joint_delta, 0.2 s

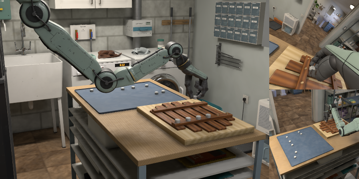R joints 6 38 81 0 -81 -1, 799 -58 98, 0 0 -100, 100 -10 0, 13, tips 20 39 149, 31 72 150, 8 71 150, -13 51 68. Torso joints 661. Base. Camera 27 -1492 568, 30 92 -27, 95 -31 0

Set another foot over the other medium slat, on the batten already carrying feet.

R546520460527520458487t501511497i499496499m500495498r500500500 B500500500
